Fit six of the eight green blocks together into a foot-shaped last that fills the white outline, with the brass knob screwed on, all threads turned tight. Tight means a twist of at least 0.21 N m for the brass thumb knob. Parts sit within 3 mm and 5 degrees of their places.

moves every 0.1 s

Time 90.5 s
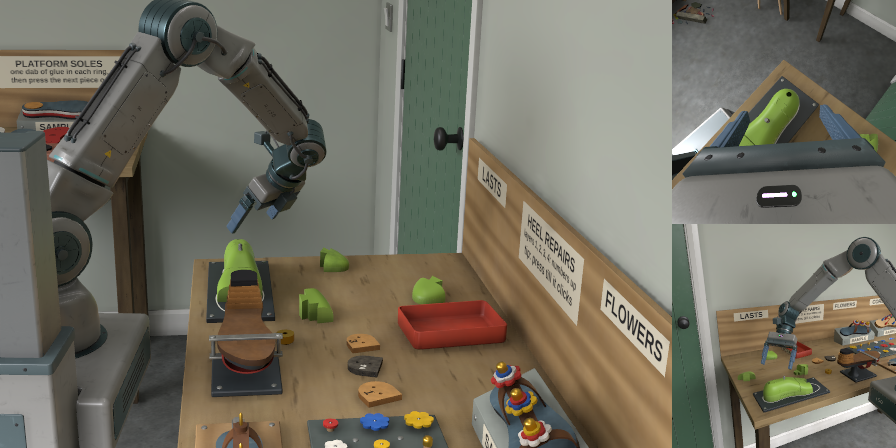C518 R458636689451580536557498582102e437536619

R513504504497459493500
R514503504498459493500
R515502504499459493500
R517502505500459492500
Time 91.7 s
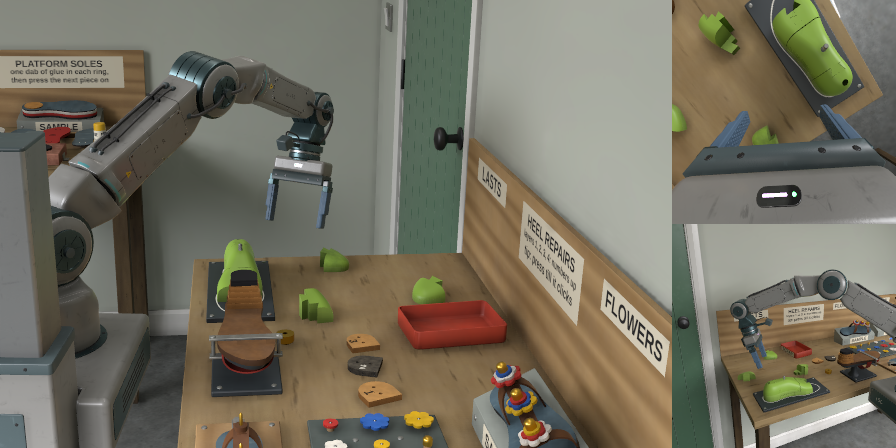C518 R480639697489595472406499533102e442560642

R518501511508460499500
R517502511508459500500
R517502512508459501500
R516501513507459502500
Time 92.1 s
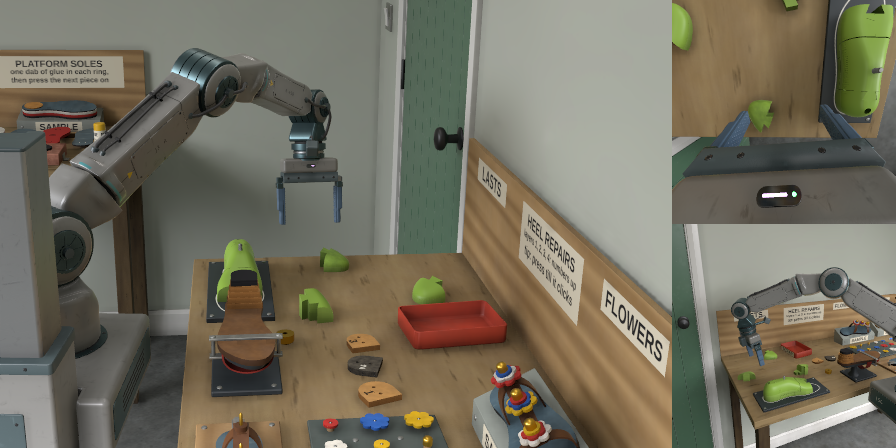C518 R488640702504598481404499473102e443558640

R515501512507459503500
R515502511507459504500
R514504511506460505500
R513506512505461505500
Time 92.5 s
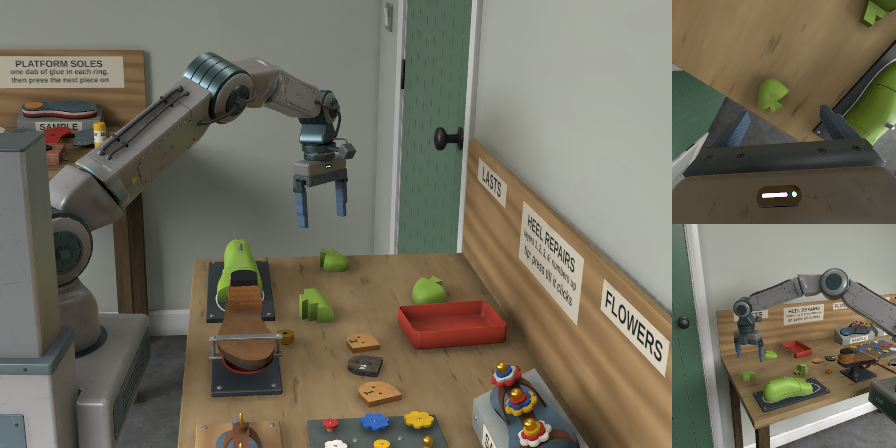C518 R494641707506600494436499423102e449561637

R511513510504465505500
R509520507503471505500
R506524505502481503500
R503523503501491501500
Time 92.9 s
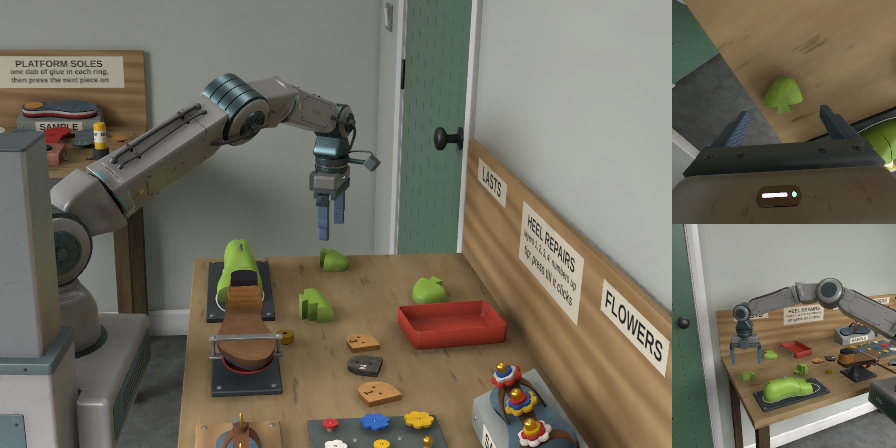C518 R498648711500600500474500403102e455570637

R501514501500497500500
R500506500500499500500
hold
hold
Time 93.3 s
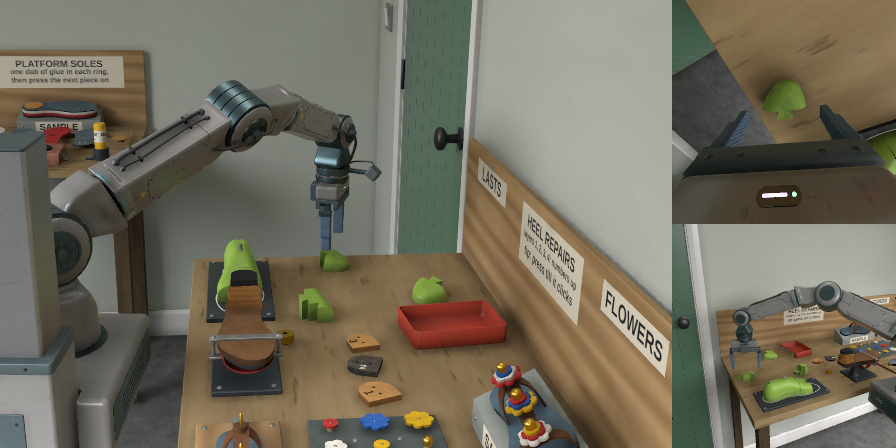C518 R498652711500600500477500403102e456572638

hold
hold
R501509500
R502519500499500500500
R501527501
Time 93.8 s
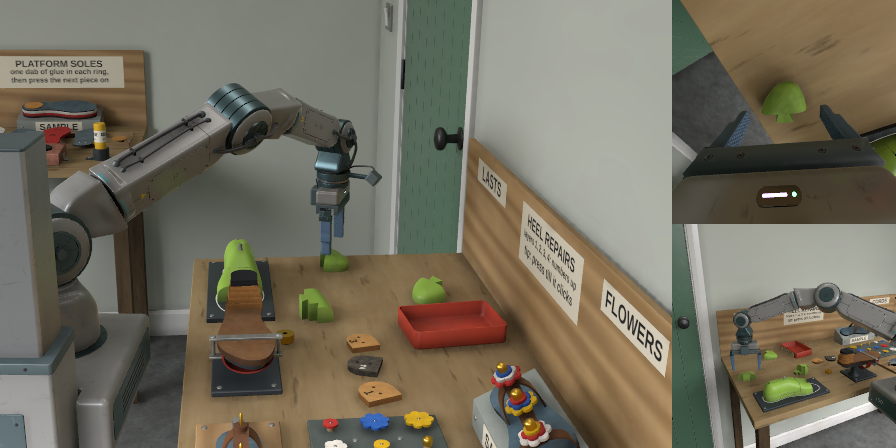C518 R499656711500600500477500403102e456574638

R500527501
R500521500
R500513500
R500506500
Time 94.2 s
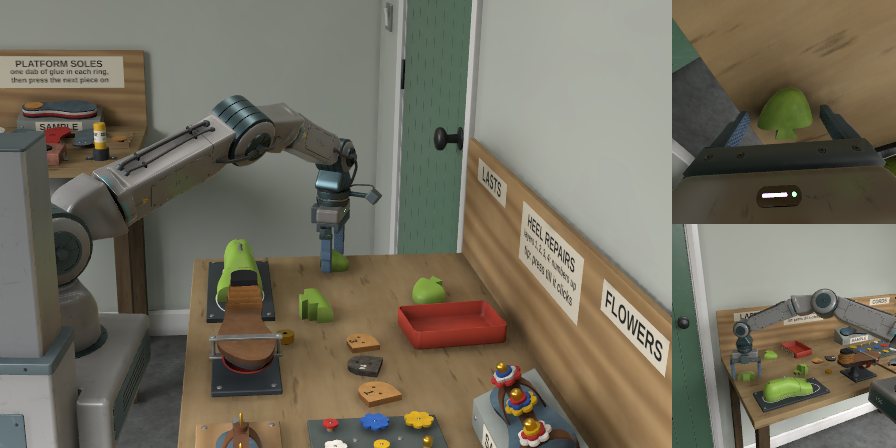C518 R499665712500600499477499403102e457579640

hold
hold
R500499500500500500464
R500500500
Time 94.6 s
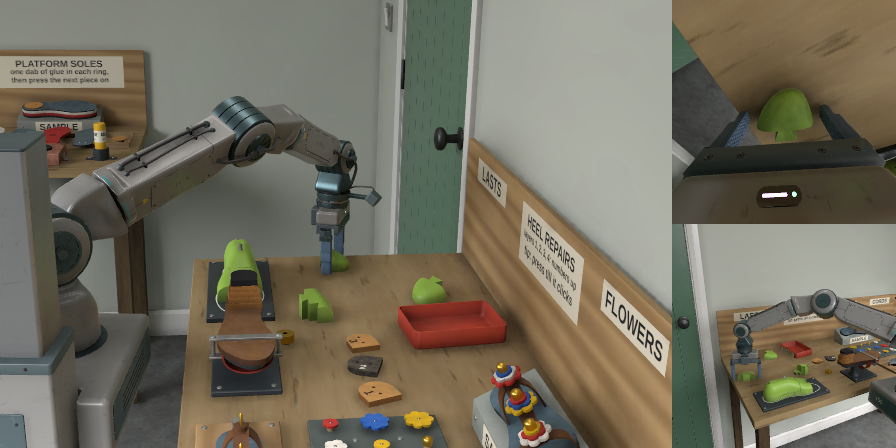C518 R499666711500600499477499403097e457579640

hold
hold
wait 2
R500488500
R500474499
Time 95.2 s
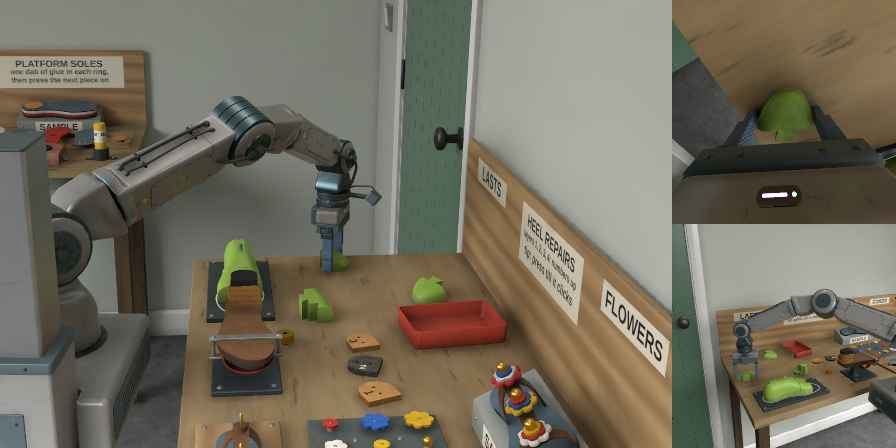C518 R499664711500600499477499403079e457578640

R499459498500501500500e498481492
R496453495500503501500
R489455486500509501500
R480463476501515500500
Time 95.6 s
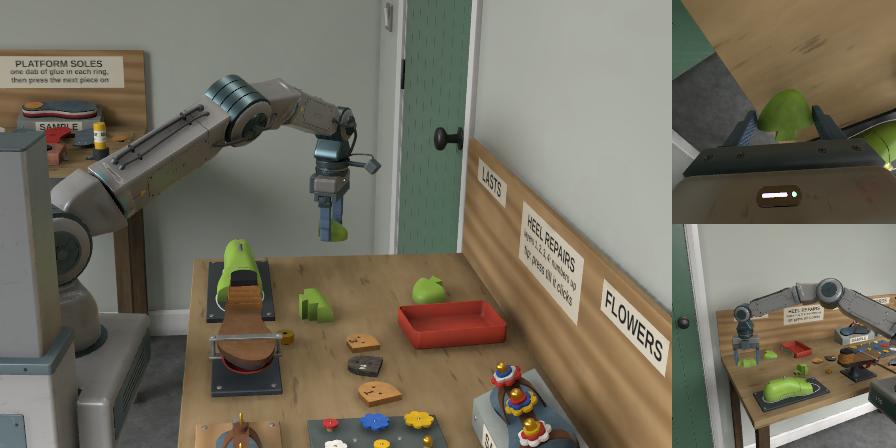C518 R497646709500600499471499404079e455567635

R474477467501520500500
R470488462500524500500
R469496459500525500500
R468498459500525500500
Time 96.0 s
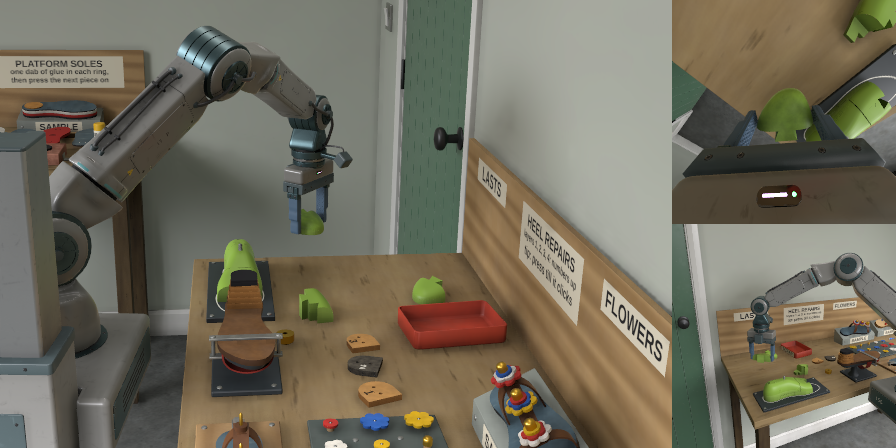C518 R484640693501600501441501419079e447545621

R468500459500526501500
R468500459500526501500
R468499458500525500500
R468499458500525500500
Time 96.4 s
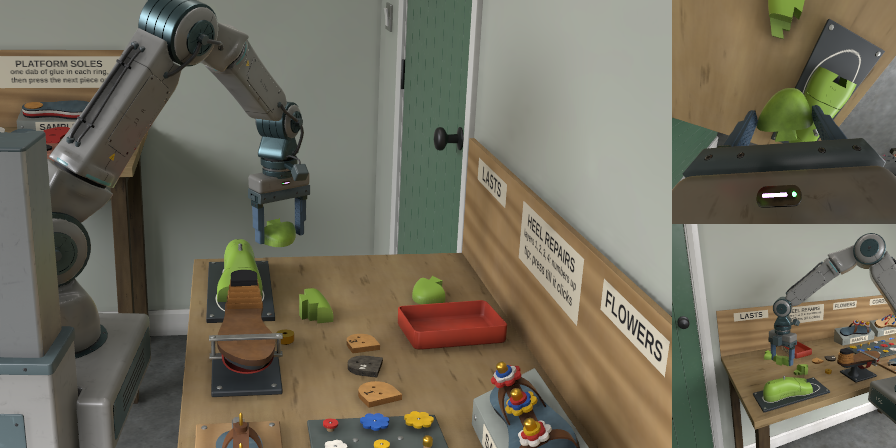C518 R471640675501600502415502448079e435531611

R469502460500525500500
R471505462499524500500
R474512467499520500500
R478519473500517500500
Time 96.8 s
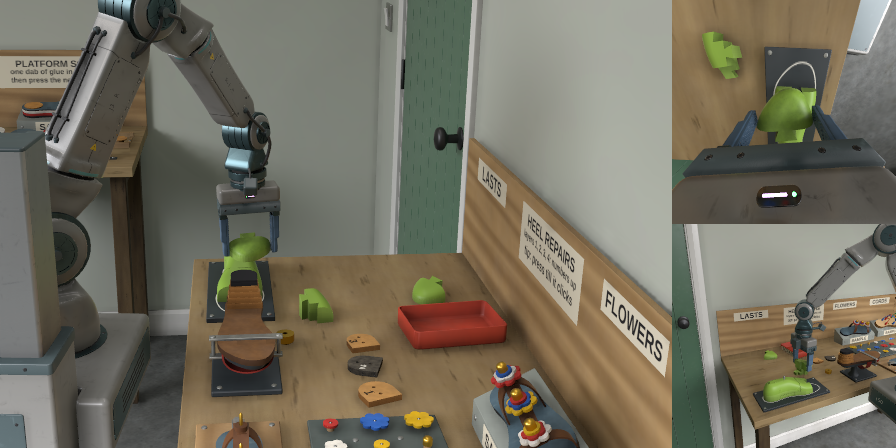C518 R458642659502600501402503480079e424523605

R487524483500511500500
R494524492500505500500
R498517497
R499507499
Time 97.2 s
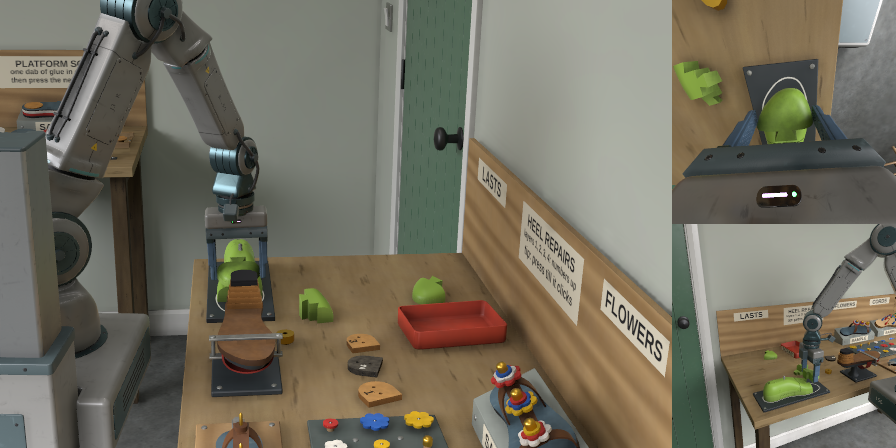C518 R454652654502600501400503491079e425524607

hold
hold
hold
R501503499499500502500
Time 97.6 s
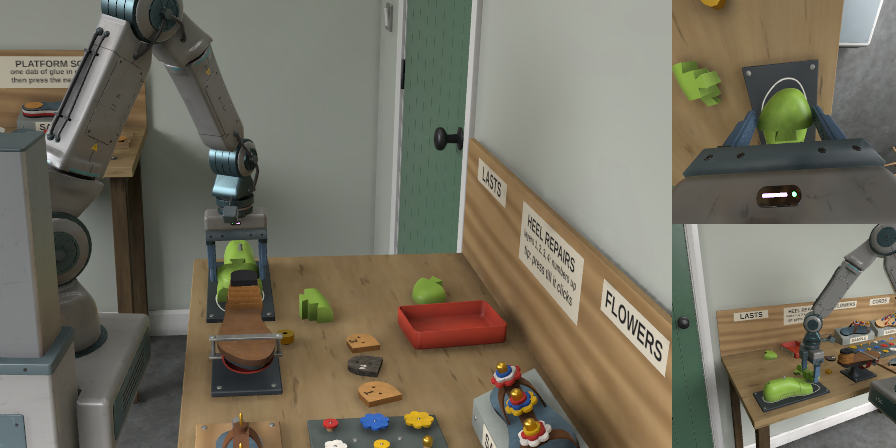C518 R454652654502600501401502490079e425524608

R501506497499499504500
R501508498499499503500
R500508499
R499506500
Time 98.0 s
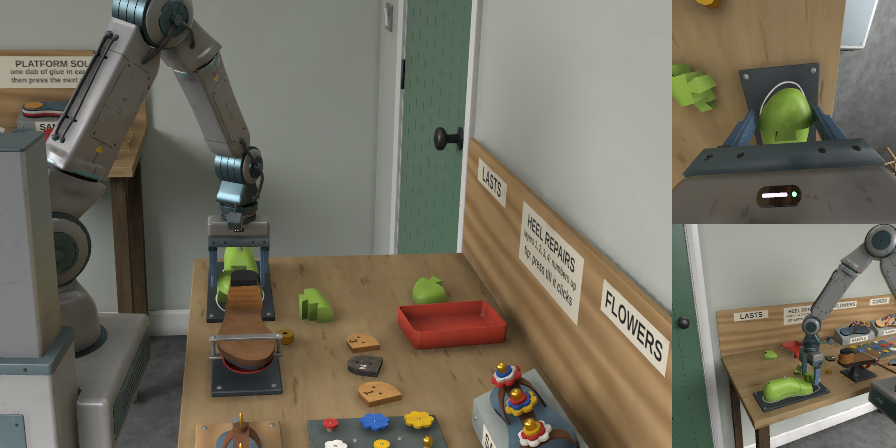C518 R454656654499600500401499490079e428526609

R500503500
hold
hold
R500508500
R500516500
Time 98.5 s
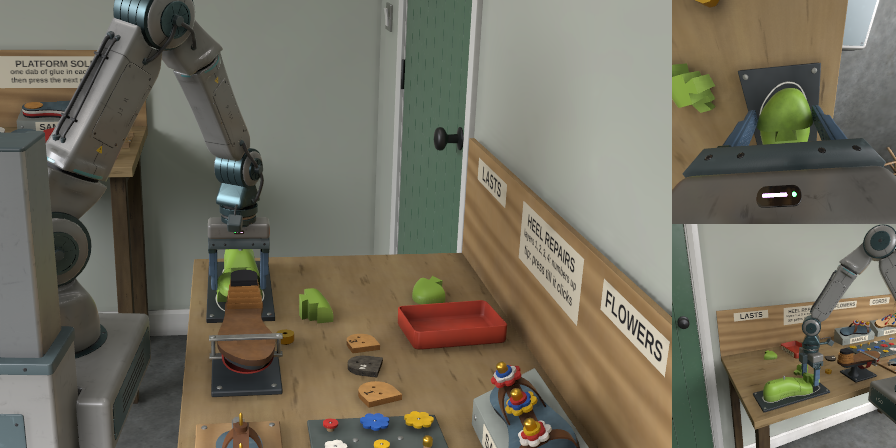C518 R455657653499600500401499490079e429527610

R500518500
R500514501
R500508500
R500503501500499500500
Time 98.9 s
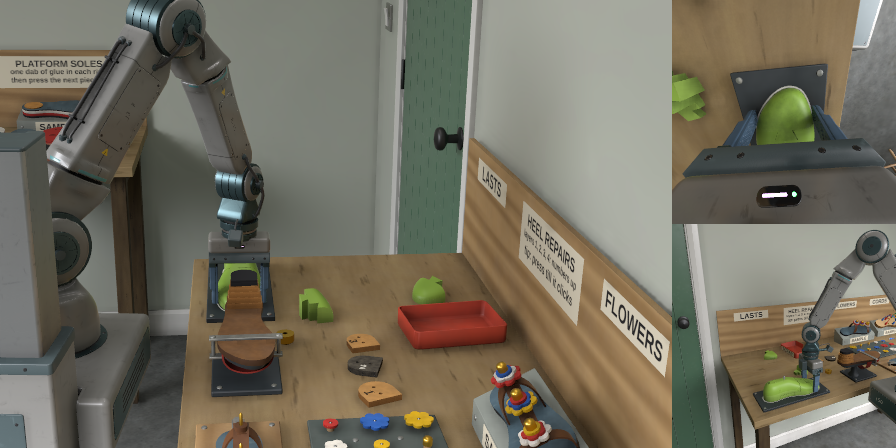C518 R455663654499600500401499490079e432531614

hold
hold
R500501500
R500501500500500500510
hold
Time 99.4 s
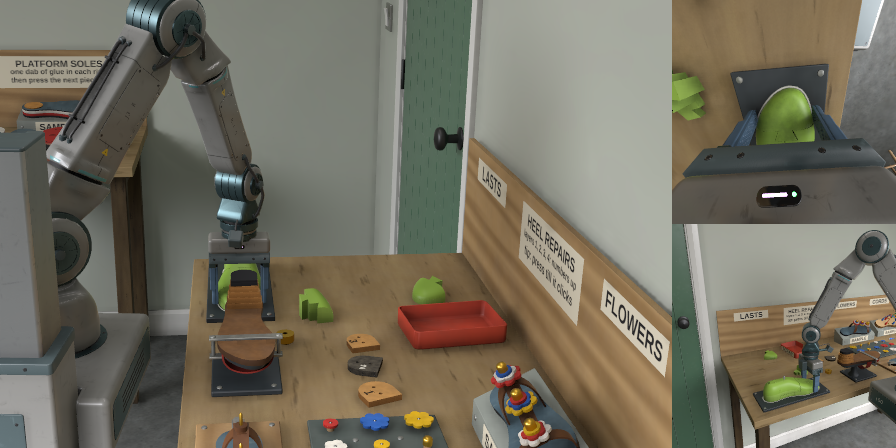C518 R455663654499600500401499489087e432531614

hold
hold
hold
hold
R500489500
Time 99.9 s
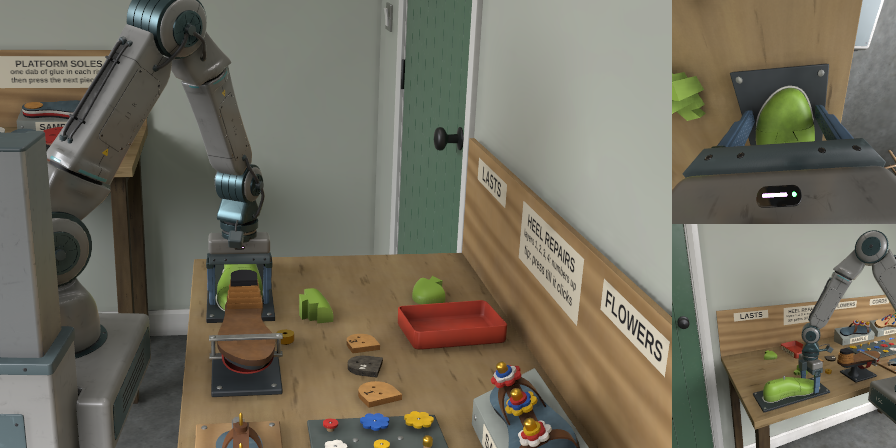C518 R455663654499600499401499489089e433531614

R500477500e492489483
R500464500e485484477
R501456498501498500464
R504454495502492501500
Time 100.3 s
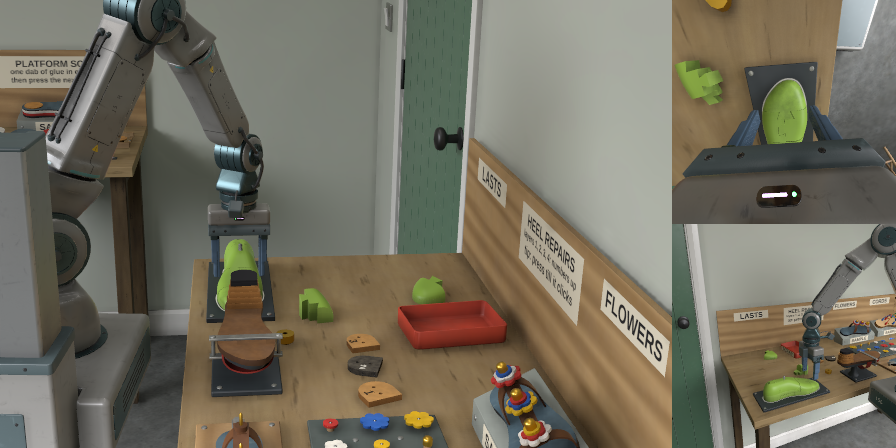C518 R455647653499600501401499486057e426524605

R508458490504485501500
R512470486506478502500
R514482481508471503500
R516491478509467504500
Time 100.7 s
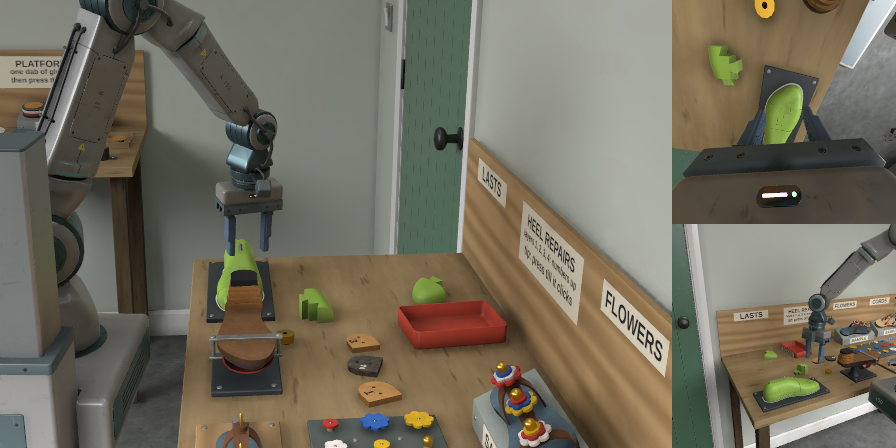C518 R460636646494599509412499452053e420519593

R517497476508466505500
R516500476507465506500
R516500476507464507500
R516500474506464509500
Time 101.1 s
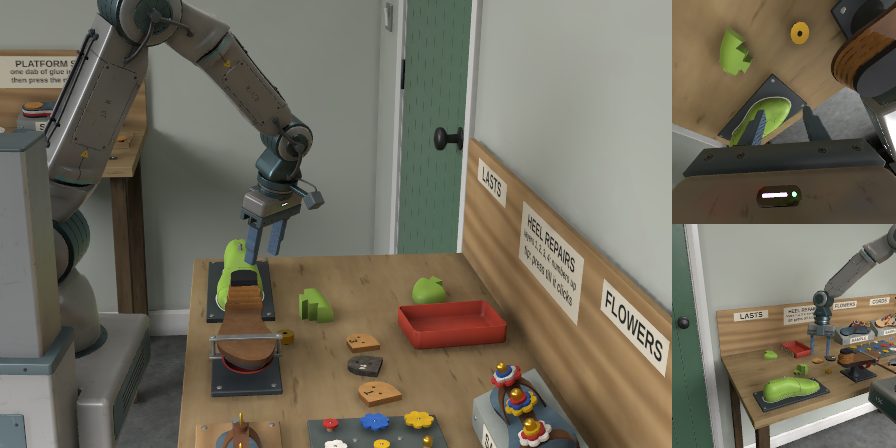C518 R467635636478597513448499415053e428522584

R515500474505465509500
R515501474504465509500
R515503473502466509500
R514512475501469509500
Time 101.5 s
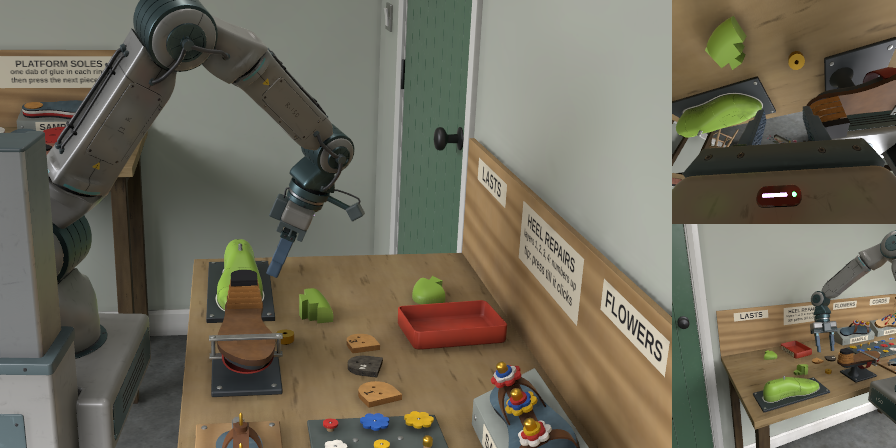C518 R473636624461592501496500400053e441529578

R513522478500472508500
R510532483499479506500
R506538489499486503500
R503534494500493501500
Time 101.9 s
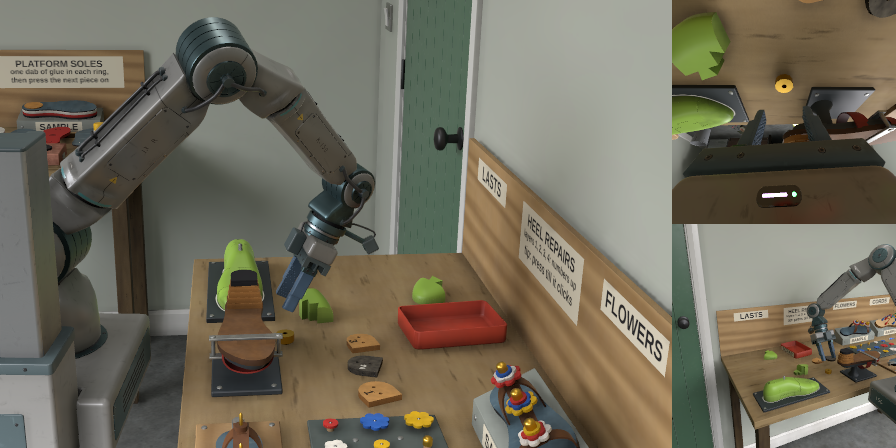C518 R477650618455588489524500403053e455540578

R501525497
R500514500500499500500
R500506501
hold
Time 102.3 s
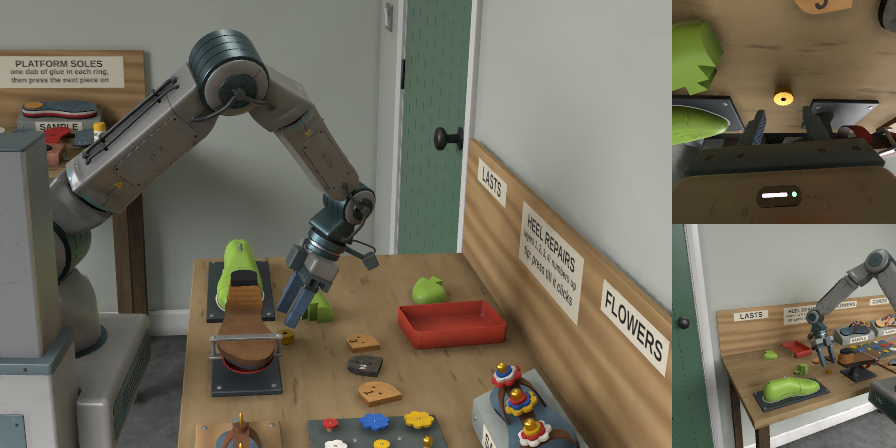C518 R477655618454588488525500403053e459544579

hold
hold
R498511500499500500500
R497522499
R498523499
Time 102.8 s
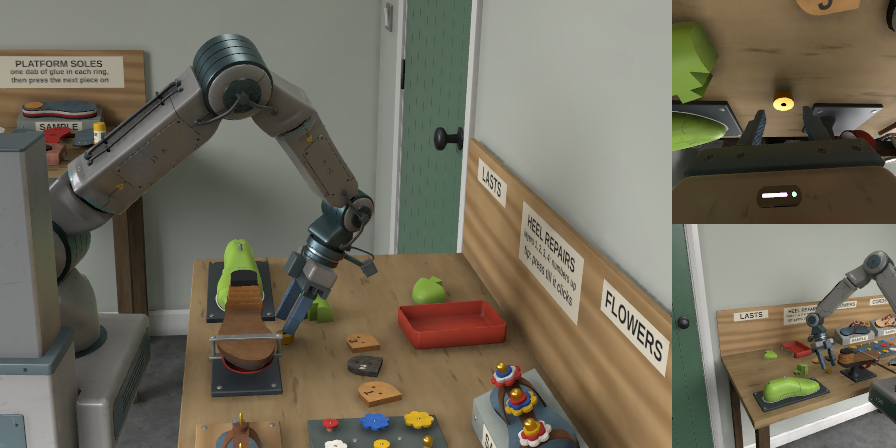C518 R477660618454588488525500403053e461546580

R499516500
R500508500
R500503500
hold
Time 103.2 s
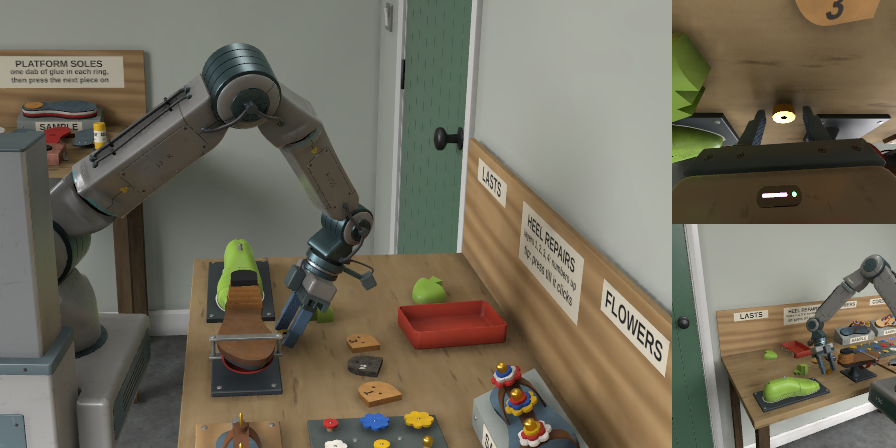C518 R477665618454588488525499403053e464549580

R500500500500500500464
hold
hold
hold
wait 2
